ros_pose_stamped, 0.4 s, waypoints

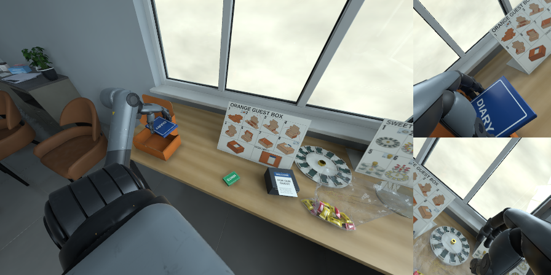R 547 -252 1139, 36 13 -93, 85 36 38, 30, tips 17 24 123, 26 70 125, 6 70 124, -15 70 121. L 346 564 1036, 11 -2 -99, -99 -10 -11, 85, tips 16 5 124, 28 -96 125, 6 -97 124, -17 -97 121. Base. Head 42 44. Camera 111 55 1448, 53 48 -69, 67 -74 0
right_pose: {position: {x: 0.5468, y: -0.2520, z: 1.1387}, orientation: {x: 0.546, y: 0.815, z: 0.155, w: 0.115}}
right_gripper: {position: 0.0298}
right_thumb: {thumb_x: 0.0172, thumb_y: 0.0238, thumb_z: 0.1231}
right_index: {index_x: 0.0256, index_y: 0.0703, index_z: 0.1248}
right_middle: {middle_x: 0.0056, middle_y: 0.0700, middle_z: 0.1244}
right_ring: {ring_x: -0.0146, ring_y: 0.0699, ring_z: 0.1210}
left_pose: {position: {x: 0.3459, y: 0.5641, z: 1.0361}, orientation: {x: -0.740, y: 0.670, z: -0.046, w: 0.029}}
left_gripper: {position: 0.0854}
left_thumb: {thumb_x: 0.0164, thumb_y: 0.0054, thumb_z: 0.1236}
left_index: {index_x: 0.0281, index_y: -0.0964, index_z: 0.1251}
left_middle: {middle_x: 0.0056, middle_y: -0.0966, middle_z: 0.1242}
left_ring: {ring_x: -0.0171, ring_y: -0.0970, ring_z: 0.1212}
base: {forward: 0.0000, left: 0.0000, turn_left: 0.000}
head: {pan: 0.738, tilt: 0.767}

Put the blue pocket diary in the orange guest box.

right_pose: {position: {x: 0.5467, y: -0.2521, z: 1.1386}, orientation: {x: 0.547, y: 0.815, z: 0.154, w: 0.115}}
right_thumb: {thumb_x: 0.0171, thumb_y: 0.0231, thumb_z: 0.1231}
right_index: {index_x: 0.0259, index_y: 0.0705, index_z: 0.1254}
right_middle: {middle_x: 0.0056, middle_y: 0.0698, middle_z: 0.1244}
right_ring: {ring_x: -0.0151, ring_y: 0.0699, ring_z: 0.1210}
left_pose: {position: {x: 0.2972, y: 0.6399, z: 0.9797}, orientation: {x: -0.779, y: 0.627, z: -0.017, w: 0.010}}
left_gripper: {position: 0.0707}
left_thumb: {thumb_x: 0.0165, thumb_y: -0.0097, thumb_z: 0.1257}
left_index: {index_x: 0.0291, index_y: -0.0896, index_z: 0.1261}
left_middle: {middle_x: 0.0056, middle_y: -0.0898, middle_z: 0.1242}
left_ring: {ring_x: -0.0181, ring_y: -0.0952, ring_z: 0.1213}
